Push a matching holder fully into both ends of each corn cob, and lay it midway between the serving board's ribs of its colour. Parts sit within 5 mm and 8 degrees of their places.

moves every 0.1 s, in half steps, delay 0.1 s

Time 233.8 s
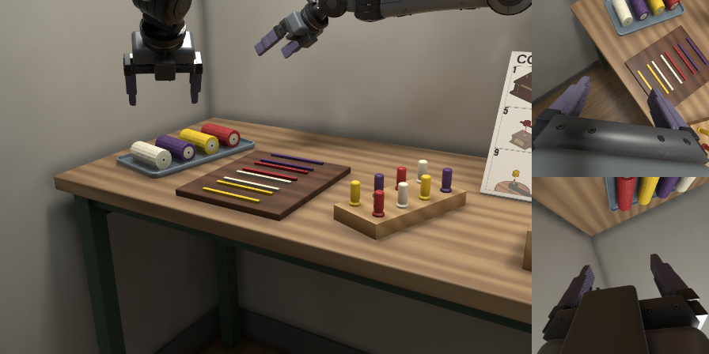C520 R500553614432559543436480426094e621516556 L451554499484582555598505520094e501491397

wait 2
R500502500e500492500 L500502500e503494501
Re497482499 Le505488504
Re496476498 Le506484506
Re496472498 Le507480507
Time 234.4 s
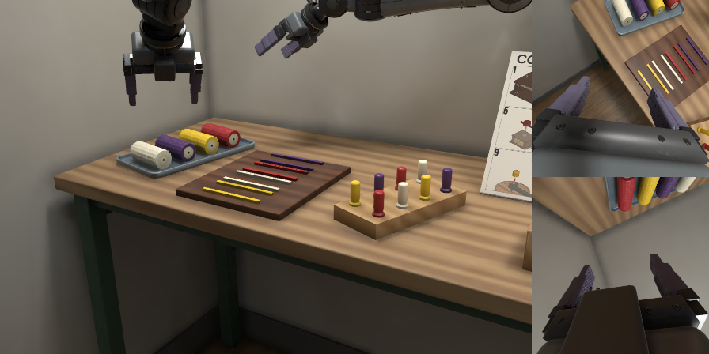C520 R500553614432559543436480426094e621513556 L451555499484582555598505520094e502489398

Re494466499 Le507476507
Re494464499 Le508474509
Re493462500 Le508474509
Re492462498 Le508474509
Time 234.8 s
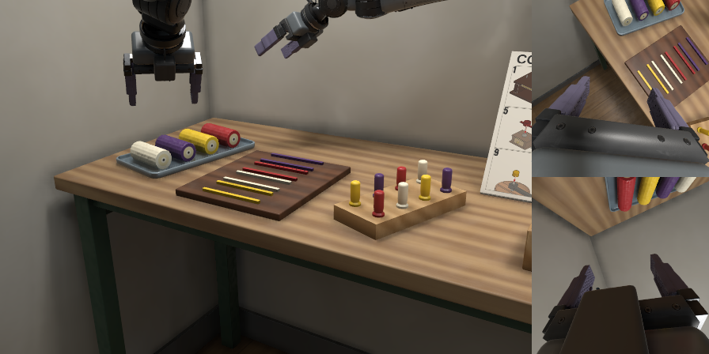C520 R500553614432559543436480426094e620505555 L451555499485582555598505520094e503483400

Re492464498 Le507474510
Re493468500 Le505478508
Re493474500 L500498500e504482507
R500498500e494480499 Le503486505
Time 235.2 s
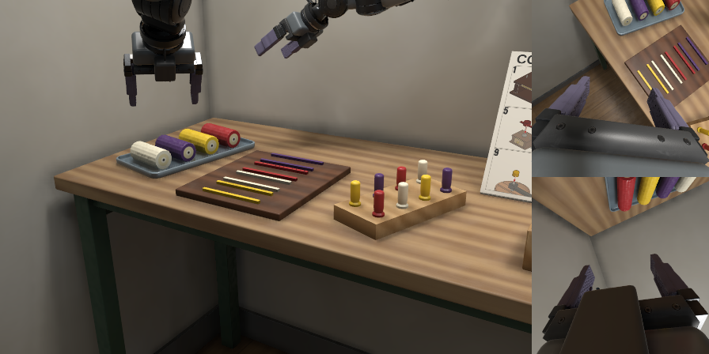C520 R500554614432559543436480426094e618498555 L451555499485582555598505520094e505478402

Re497486499
hold
hold
hold
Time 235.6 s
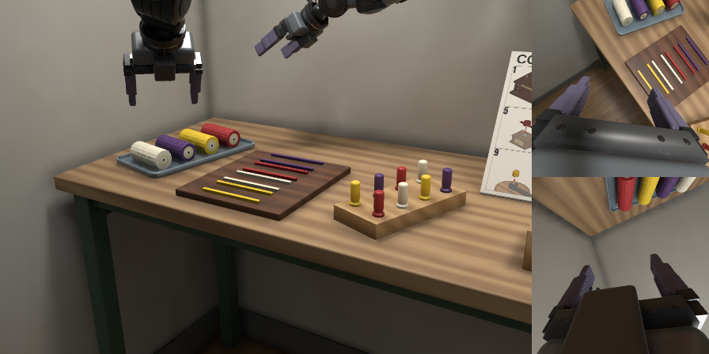C520 R500553614432559543436480426094e617496555 L451555499484582555598505520094e505477402

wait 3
R502500499
R502502496497504502500
R503504491491508504500e503500498
R504504488487512506500e506500498
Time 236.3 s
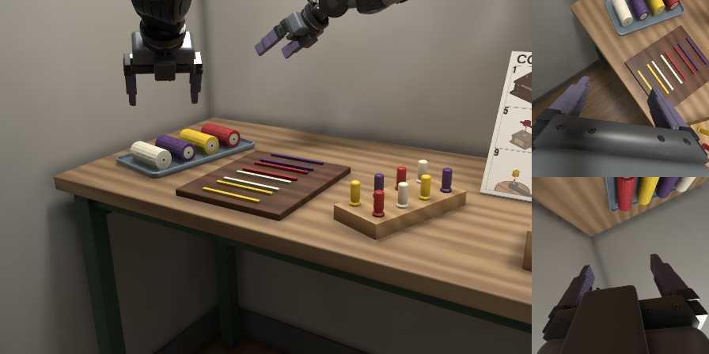C520 R500554614432559544435478427094e618496555 L451555499484582555598505520094e505477402

R507506486485514507500e507500496
R509510477479518509500e508500495
R511510473476522511500e510500493
R512508471474526512500e511502491
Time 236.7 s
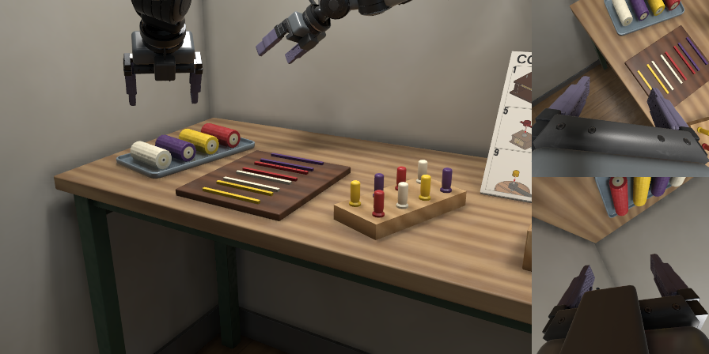C520 R503556609434561544427462443094e620496554 L451555499484582555598505520094e505477402

R514510467470530512500e512502490
R517514460465534516500e514502489
R518512457464538518500e516500487
R520512454462540518500e516500487
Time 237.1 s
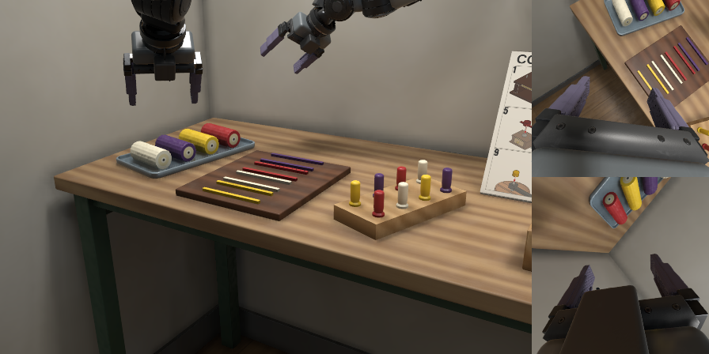C520 R506558602437564544422445470094e623496551 L451555499484582555598505520094e505477402

R522514450460542519500e517500486
R526514448458546520500e519498485
R528512444456550521500e521498484
R530512440455552522500e521498484
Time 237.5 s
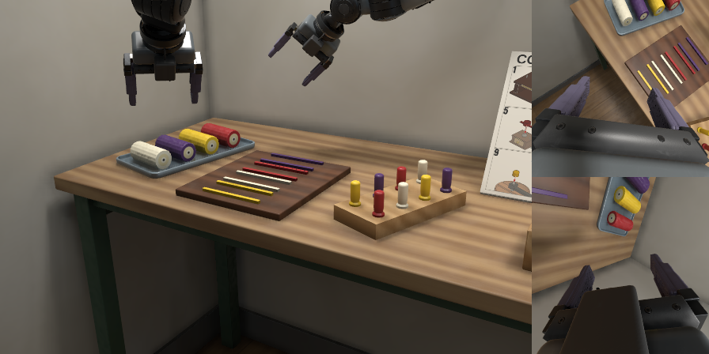C520 R511561590442569544429431516094e627496548 L451554499484582555598505520094e505477402

R533512438455554522500e521498484
R535510437455556522500e521496484
R535510437455556522500e521496484
R537510436456556521500e521496484
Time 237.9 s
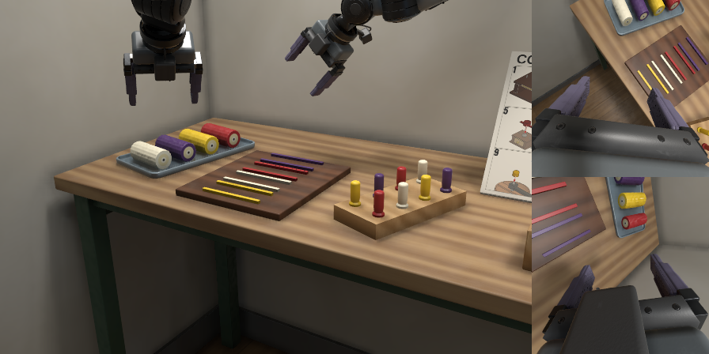C520 R520563574449575541464438569094e632495544 L451554499484582555598505520094e505477402

R540508436455558519500e521496484
R540506436457560518500e521496484
R540504436459558517500e519496485
R540504436460556516500e519496485
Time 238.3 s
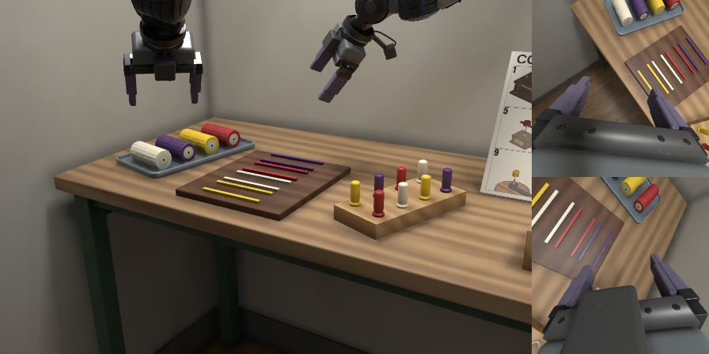C520 R528565562454581538503459591094e636494540 L451555499484582555598505520094e505477402

R540504441464556514500e517494486
R538502442465554513500e516494487
R536500445467550512500e517494489
R537500450470546510500e515496490
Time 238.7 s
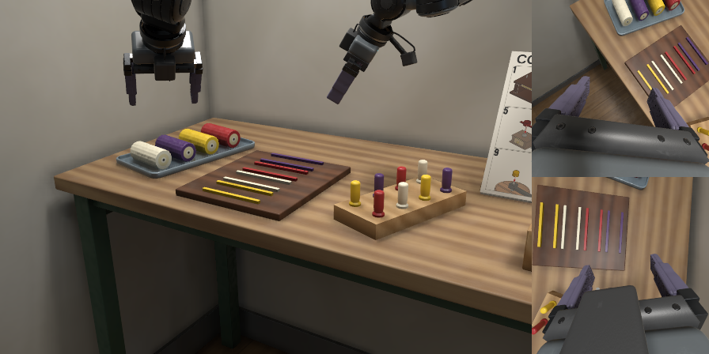C520 R537565547461586532550491586094e641493537 L451555499484582555598505520094e505477402

R533498455474542507500e512496490
R530498459477540505500e511496491
R525498465480536506500e509496492
R523498469483528504500e509496492
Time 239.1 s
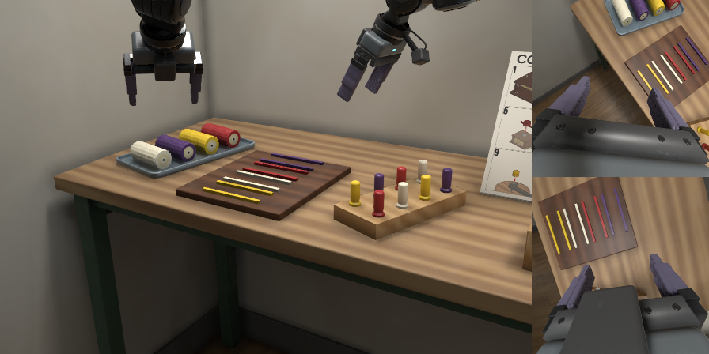C520 R544565538465589528572507569094e643492535 L451554499484582555598505520094e505477402

R520498475487522502500e506498494
R514498481489518502500e505498497
R508498487494512502500e503498498
R505500492497506499500e501500497
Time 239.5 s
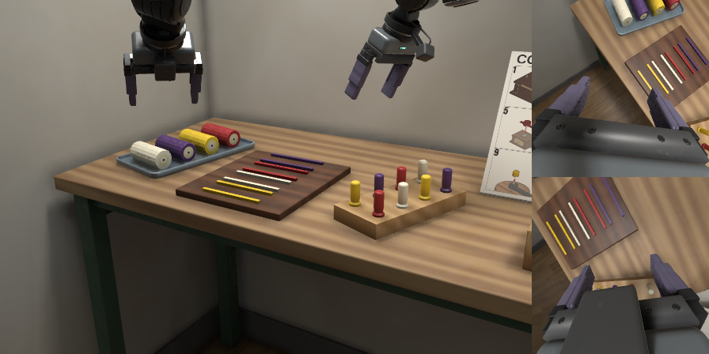C520 R547564533467591525582515556094e645492534 L451554499484582555598505520094e505477402

Re499500498
R500500500500500500500
hold
hold
hold
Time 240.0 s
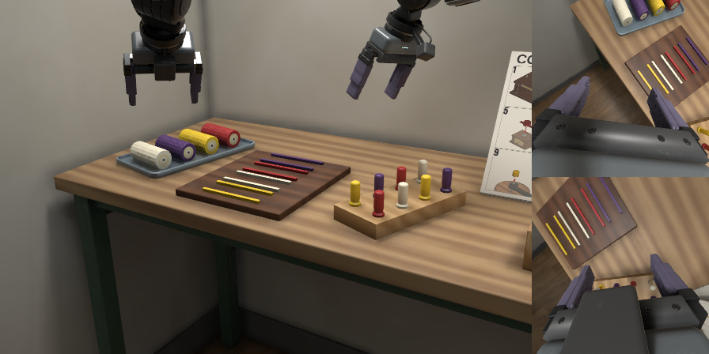C520 R548564533468591524583515554094e645492534 L451555499484582555598505520094e505477402

L500500500499498498500
L501504494498492497500
L502508489498484494500e503498493
L505512482496478491500e501496490
L506514477494470487500e502496489
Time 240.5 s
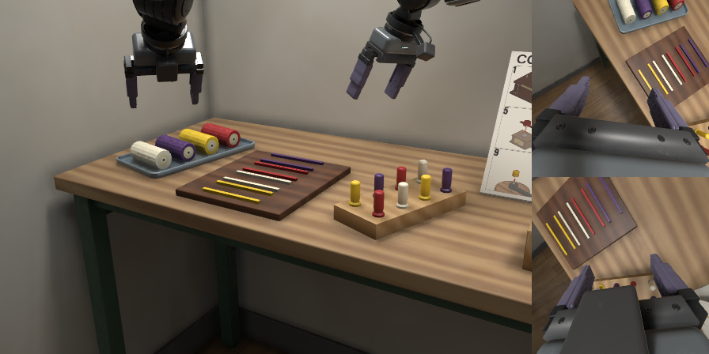C520 R548564533468591524583515554094e645492534 L451556497483583553596502528094e505477401

L507516474493462485500e504494488
L511518469493456485500e505494485
L512520464493450485500e506494484
L514518460495444484500e508492483
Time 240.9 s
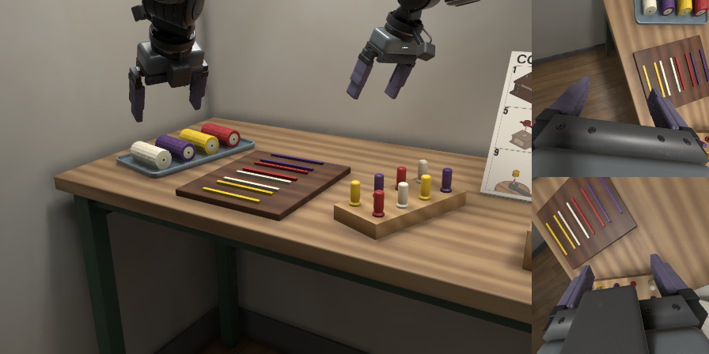C520 R548564533468591524583515554094e645492534 L454560490477588541579493561094e506475398

L515518457496438486500e507490481
L517516453497434488500e507490481
L522514453498434489500e507490481
L523512451499432491500e507490481
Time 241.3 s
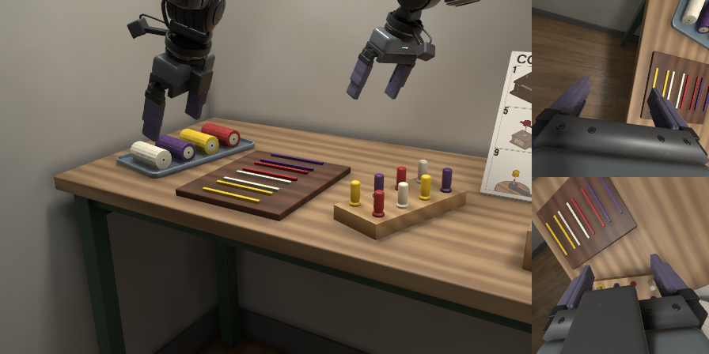C520 R548564533468591524583515554094e645491534 L457563481470591527545489588094e508473394

L525510450500430493500e505490482
L525508450502432496500e505490482
L523506451503436498500e505490482
L525504455504440499500e506490484
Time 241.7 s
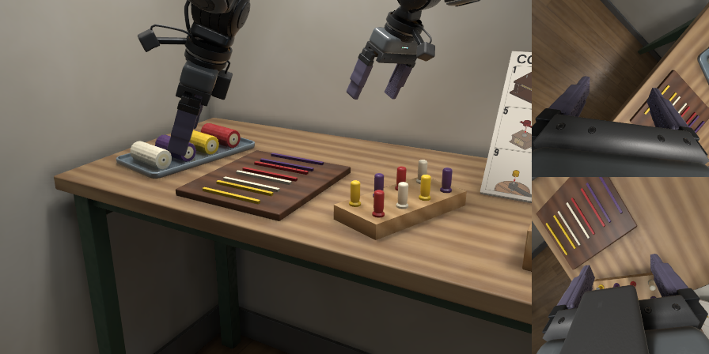C520 R548564533468591524583515554094e645492534 L462565470464593510494487599094e509471390

L523500459504444502500e506490487
L523500461504450502500e504492488
L520498468504458502500e503494491
L517498475502466503500e503496493
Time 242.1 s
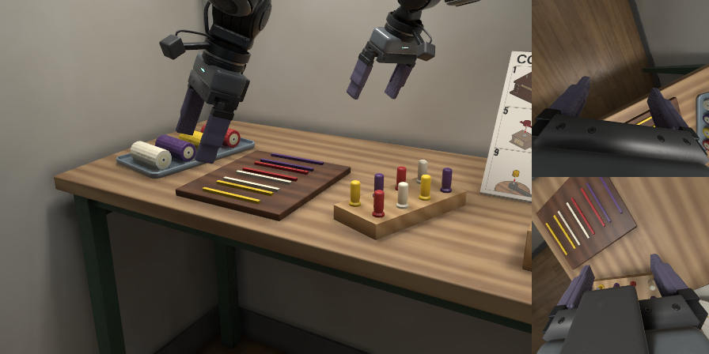C520 R548564533468591524583515554094e645492534 L468565461461592498456483588094e510469387

L513498480502474503500e501496494
L509500485501482502500e501496497
L506500491501490502500
L502500499500496500500
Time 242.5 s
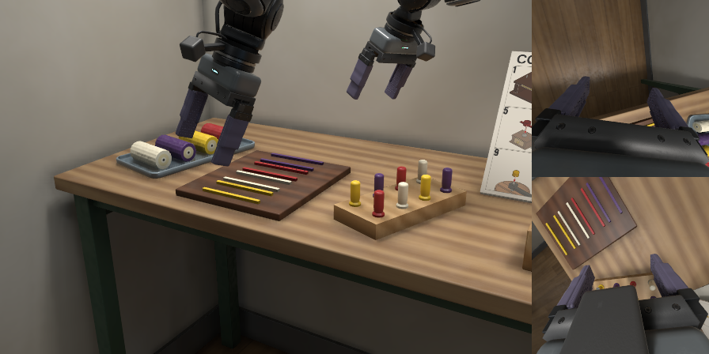C520 R548564533468591524583515554094e645491534 L470565456460591492441481578094e511468386

L500500500
hold
hold
hold
B500501496
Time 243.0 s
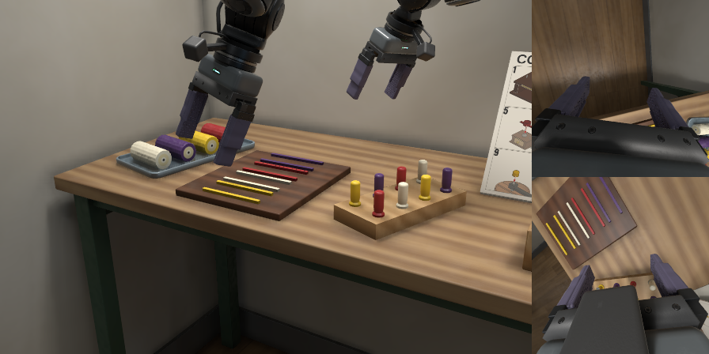C520 R548564533468591524583515554094e645491534 L470565456460592492440481578094e511468386

B501504490
B501507483
B501509476
B502511470
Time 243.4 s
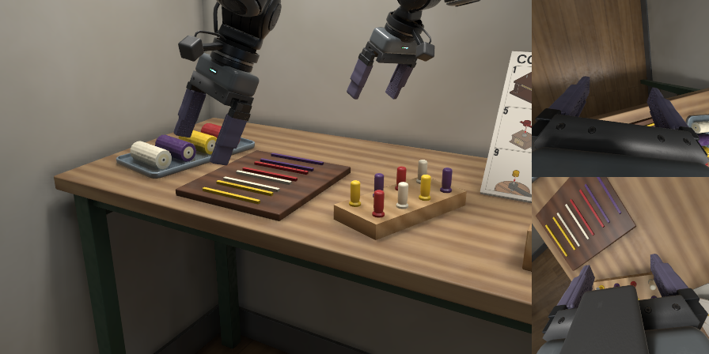C520 R548564533469591526585515550094e645491529 L467565460460591494444481581094e504468388

B502513464
B502515458
B503517452
B504520446
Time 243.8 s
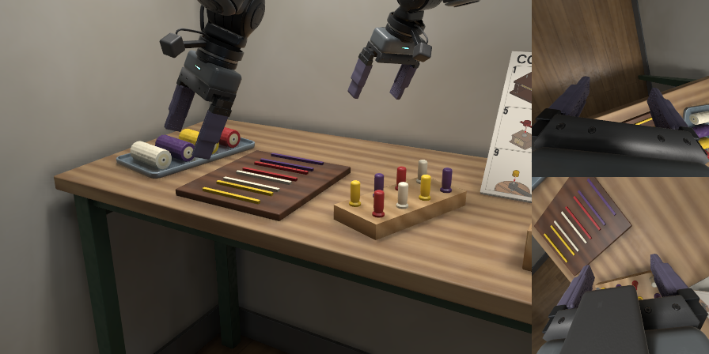C520 R550564533472591529590515540094e646491517 L462565469460591498453481586094e488468395

B504521441
B504523437
B505524433
B505526430
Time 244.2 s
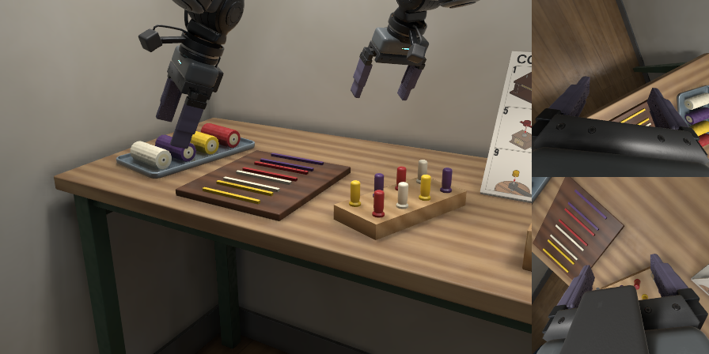C520 R552564532478591534596515523094e643491498 L454565487460592506470481593094e465468409

B505527427
B506528423
B506528421
B506529419
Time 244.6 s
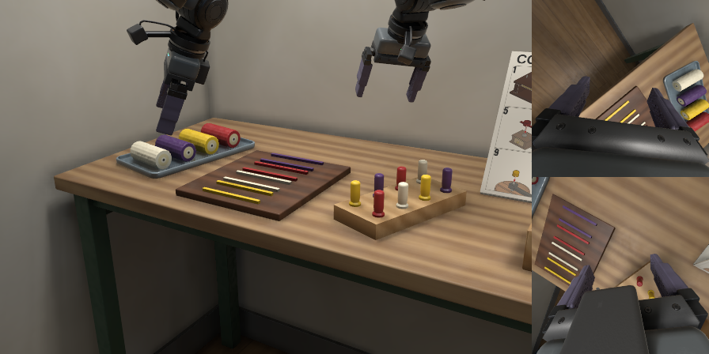C520 R555564531486591538599515500094e635491477 L448565510462591515492481598094e441468432

B506529418
B507530418
B507530418
B506529419
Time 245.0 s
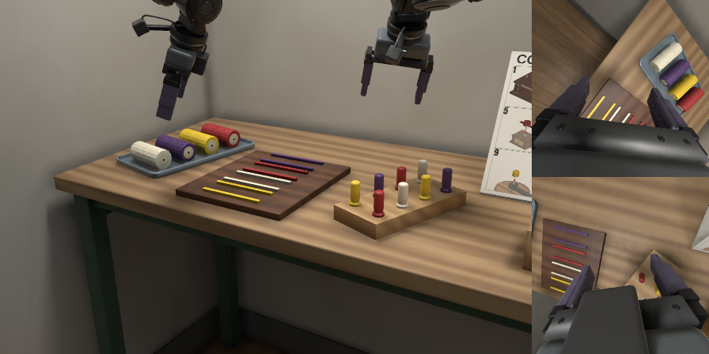C520 R557564530496591540596515475094e621491456 L449565536467591524518481597094e422468463

B506529420
B506529421
B506528423
B505526426
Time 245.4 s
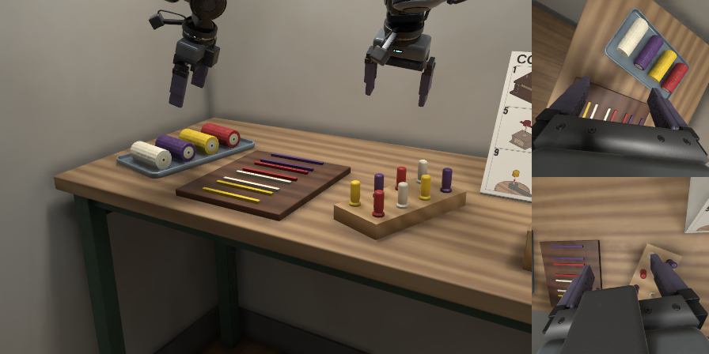C520 R559564527506591540586515452094e603491441 L456565561474591531541481589094e412468496

B505525429
B505524433
B504523437
B504521442
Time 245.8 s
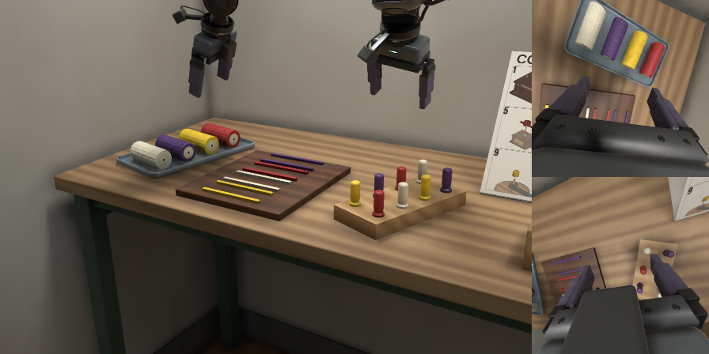C520 R561564525515591538574515434094e586491431 L467565580482591536559481578094e410468525

B504519447
B503518452
B502516458
B502513464
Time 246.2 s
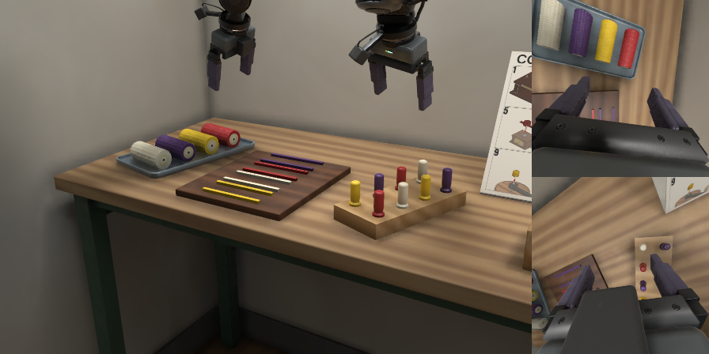C520 R561564523521591535563515423094e571491427 L477565592488591539571481568094e412468547

B502511469
B501509476
B501506483
B501503490
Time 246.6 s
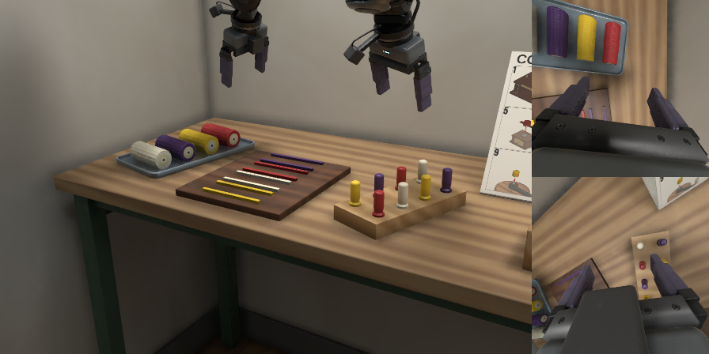C520 R561564522524591533556515418094e564491425 L484565598491591539577481561094e414468557

B500501496
hold
hold
hold
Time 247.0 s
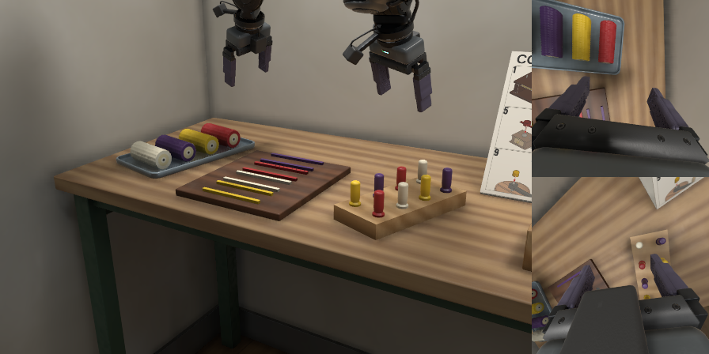C520 R561564522524591532555515417094e564491425 L485565599492592539577481560094e415468558

hold
hold
R503506498499498498460 L493504497500500500462
R508518497498492497460 L482508495498500501500
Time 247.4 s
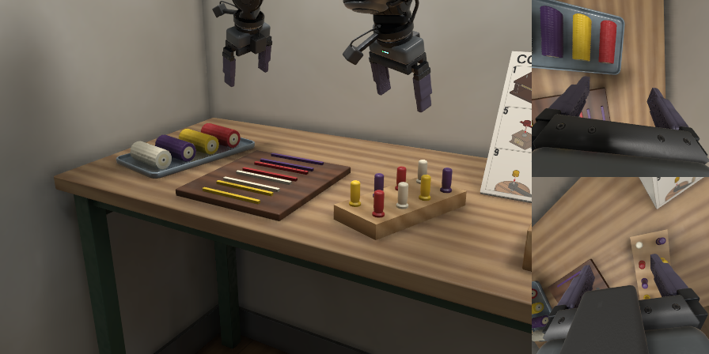C520 R562565522525591532555514418094e564491425 L484565599492592539577481560094e414468558

R518540495497482492460 L461518487498498504500
R528562491495474489460 L439528480499496506500
R534578490494470487460 L423536474497496507500
R534582490494470487470 L418538472494496506500
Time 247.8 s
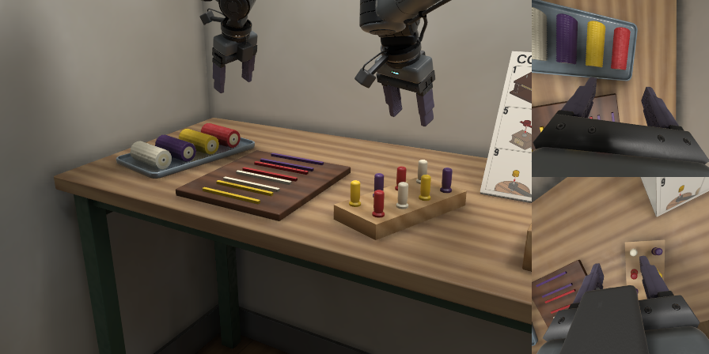C520 R567578520526591534570506429047e569492425 L472571595487592537577485562060e410464558

R528572491493476490500 L416538474495496508500
R517554494496484493500 L418538472497496507500
R508532497499490498500 L417538471495498508500
R501514497500496500500 L415538472495498508500
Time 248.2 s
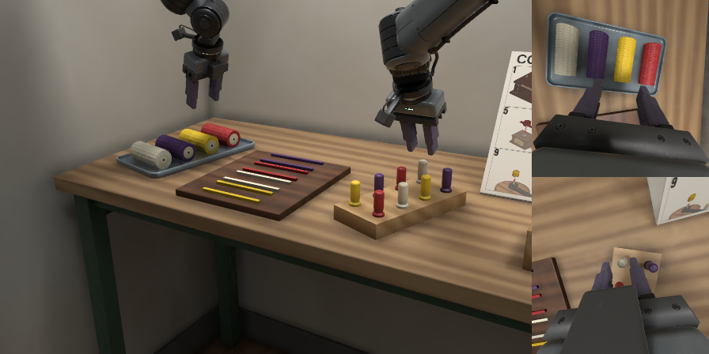C520 R572590519526590534579500439031e573493428 L453580588481592534576492565056e406460556

L416540474497496507500
L417540471495496508500
R500500500 L422542472494496506500
L430542476496496505500
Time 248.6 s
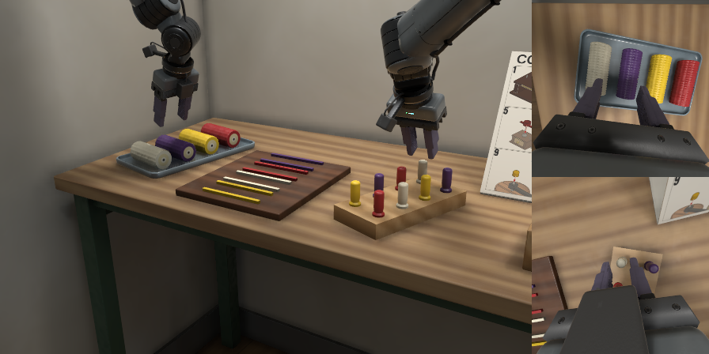C520 R572590519526590534579500439031e573493428 L435589582476592530574497567056e405459554

L448538482498498504500
L471530488499498503500
L488518496
L497508499
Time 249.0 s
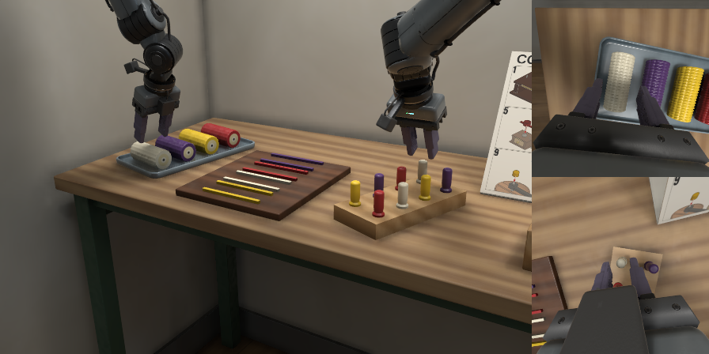C520 R572590519526590534579500439031e573493428 L427596579473592529573500568056e406462551

hold
hold
hold
R501508502 L499510503
R502520503 L498520504
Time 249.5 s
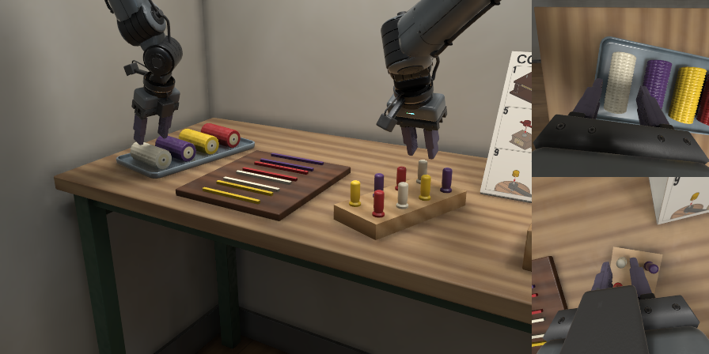C520 R572591519526590534579500439031e572493428 L427597580473592529573500568056e407463551

R504534507 L496534505498502501500
R505544508 L493544507
R507542510 L495544508
R506536506499502498469e500508529 L496536505500500500460
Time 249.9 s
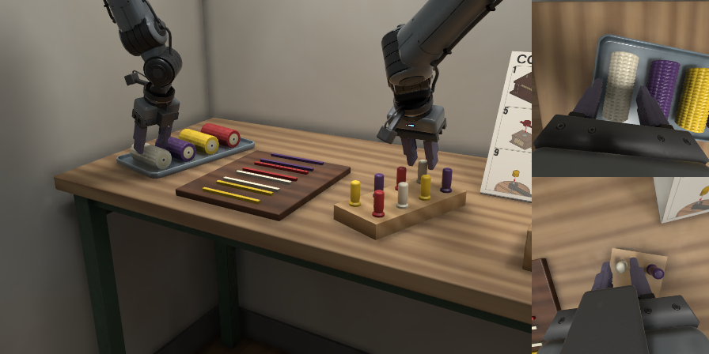C520 R573599520526590534579500439031e571494434 L426604581473592528574501568056e412470549

R503522505e501504521 L497524502500500500460
R501510502 L497512502500500500460
R500504500 L498504501
L500500500500500500460
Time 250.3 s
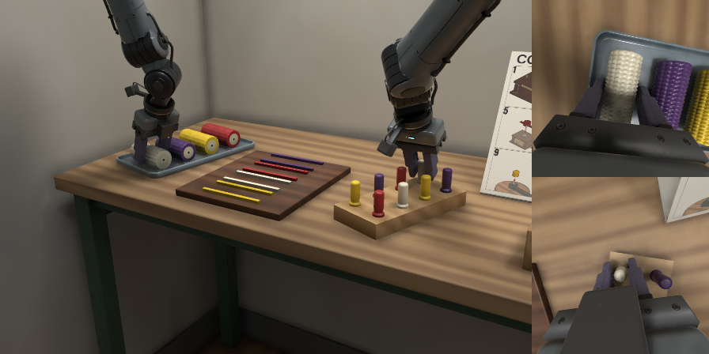C520 R573603521527590534579499438017e571495437 L425609582473592529574501568047e415473549

L500500500500500500490
L500500500500500500490
L500500500500500500490
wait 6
R500490500 L498490501
R500474500 L500476500
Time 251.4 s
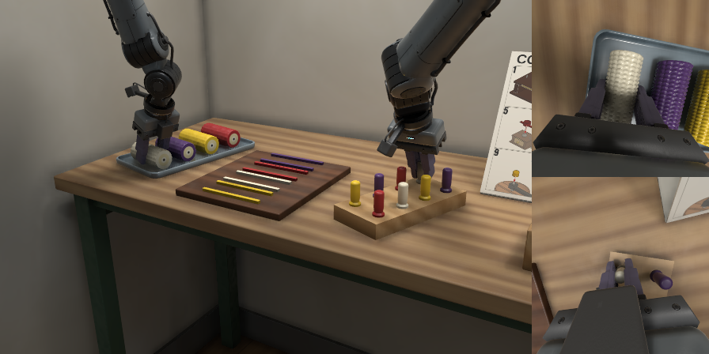C520 R573602521527590534579499438016e571495436 L425608582473592529574501568047e414472549

R500448500 L502450499
R500424500 L511430498499500498500
R497422502501500502500 L533434493493498493500
R491432508503498505500 L560450485488496489500
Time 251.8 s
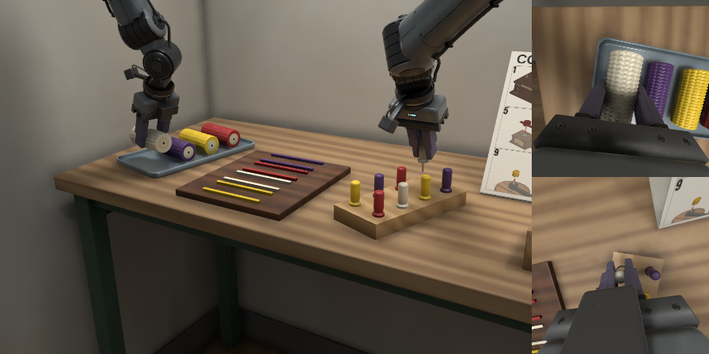C520 R573586521526590534579501439016e573493429 L430594580476594525573500568047e406462552

R477446520508498512500 L584468479484494487500
R458458530514496517500e502494484 L597480477482492483500
R447460539518496524500 L603482476480492480500
R443458544520494527500 L604482473478492481500
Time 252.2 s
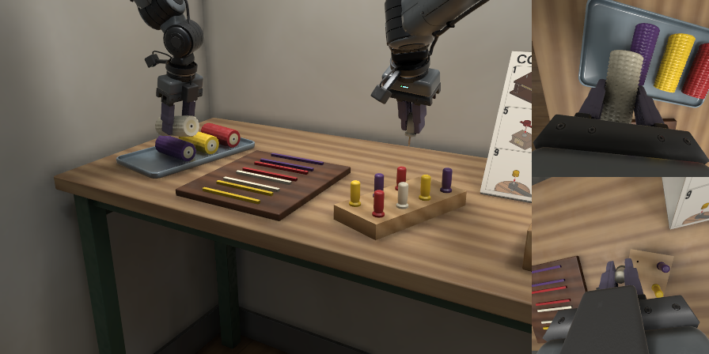C520 R565577527514589543579516441016e574491424 L449590576486598512570501572047e407463553

R437456546520494527500 L602484474479492483500
R438454545520494527500 L605484475481492481500
R438454545520494530500 L605482475480492480500
R437454543520494530500 L605480475478492481500
